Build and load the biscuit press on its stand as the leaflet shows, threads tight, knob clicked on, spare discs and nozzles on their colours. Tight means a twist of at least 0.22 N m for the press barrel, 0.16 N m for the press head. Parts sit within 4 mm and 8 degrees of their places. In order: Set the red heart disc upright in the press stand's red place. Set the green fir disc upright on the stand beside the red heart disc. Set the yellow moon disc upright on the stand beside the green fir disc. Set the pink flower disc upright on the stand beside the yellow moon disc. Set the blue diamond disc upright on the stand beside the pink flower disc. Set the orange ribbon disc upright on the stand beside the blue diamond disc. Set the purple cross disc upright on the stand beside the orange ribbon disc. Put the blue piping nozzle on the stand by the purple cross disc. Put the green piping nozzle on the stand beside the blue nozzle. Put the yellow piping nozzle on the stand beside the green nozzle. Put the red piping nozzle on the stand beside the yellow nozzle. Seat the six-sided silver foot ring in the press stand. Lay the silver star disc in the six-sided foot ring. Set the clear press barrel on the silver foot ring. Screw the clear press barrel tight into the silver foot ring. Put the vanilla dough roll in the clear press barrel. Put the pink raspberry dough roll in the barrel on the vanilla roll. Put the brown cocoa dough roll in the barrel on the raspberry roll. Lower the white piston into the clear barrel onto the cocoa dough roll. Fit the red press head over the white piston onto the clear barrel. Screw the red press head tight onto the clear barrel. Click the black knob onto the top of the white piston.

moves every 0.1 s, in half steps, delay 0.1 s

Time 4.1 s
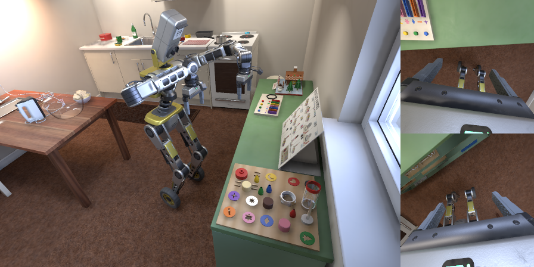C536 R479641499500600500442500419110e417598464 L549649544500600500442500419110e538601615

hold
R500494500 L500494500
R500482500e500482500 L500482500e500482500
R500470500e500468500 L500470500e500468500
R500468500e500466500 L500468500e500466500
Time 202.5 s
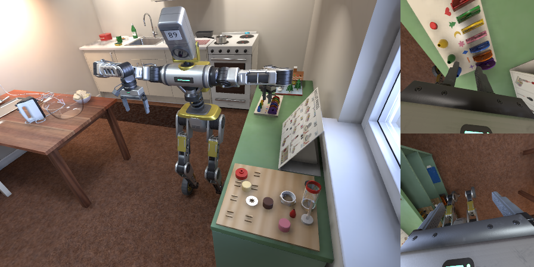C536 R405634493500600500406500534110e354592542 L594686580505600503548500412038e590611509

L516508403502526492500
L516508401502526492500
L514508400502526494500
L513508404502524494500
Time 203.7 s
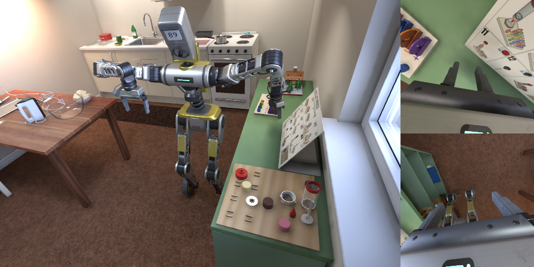C536 R405634493500600500406500534110e354592542 L601689539517598503512501401038e570585491

B504500500
B510500500
B518500500
B526500501
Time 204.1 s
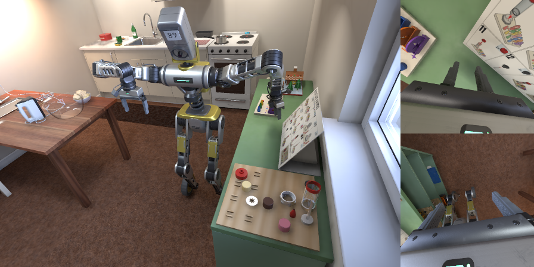C536 R404634490500600500406500534110e354592541 L600689537517598502512500401038e569585489

B533500501
B540500501
B546500501
B552500501
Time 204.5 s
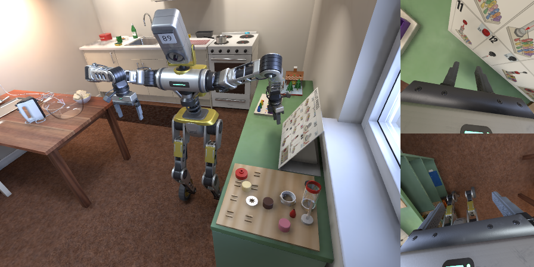C536 R399634476500600500406500534110e349592528 L595689523517598502512500401038e565585476

B557500501
B561500501
B564500501
B568500501
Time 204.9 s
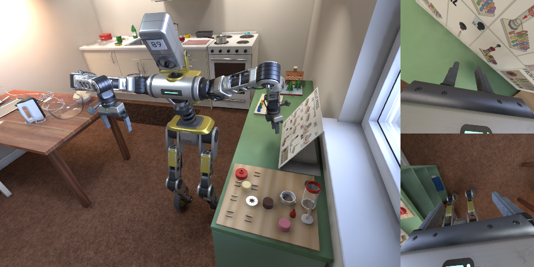C536 R391634452500600500406500534110e341592504 L586689499517598503513500401038e557585454

B570500501
B572500501
B572500501
B572500502
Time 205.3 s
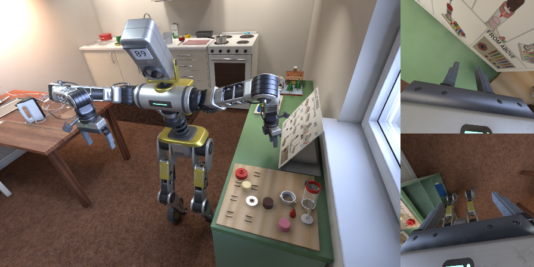C536 R381634423500600500406500533110e331592476 L576689471517598503513500401038e547585426

B571500502
B569500501
B566500501
B563500501
